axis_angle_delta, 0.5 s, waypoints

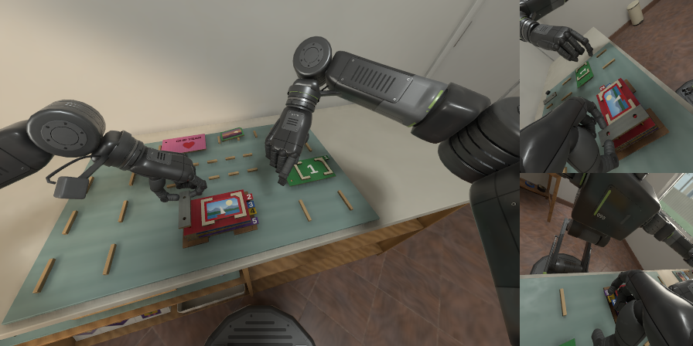R 461 -68 116, -6 0 -100, -88 46 5, 41, tips 15 9 117, 15 85 118, 6 43 74, -10 40 66, -22 39 59. L 416 175 76, -3 2 -100, -27 96 2, 10, tips 18 -29 107, 18 -64 108, 7 -45 63, -10 -43 55, -22 -42 51. Base. Head 0 36. Camera 191 1 420, 66 0 -75, 0 -100 0

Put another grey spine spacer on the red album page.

right position: 0.0 0.0 0.0; gripper: 4.1; thumb: 0.0 0.0 0.0; index: 0.0 0.0 0.0; middle: 0.0 0.0 0.0; ring: 0.0 0.0 0.0; little: 0.0 0.0 -0.1
left position: 0.0 0.0 -0.9; rotation: 0.73 0.11 0.67 0.4; gripper: 0.0; thumb: 0.0 -0.5 -0.2; index: 0.1 0.5 -0.3; middle: 0.0 0.0 0.0; ring: 0.0 0.0 0.0; little: 0.0 0.0 0.0
base: 0.0 0.0 0.0
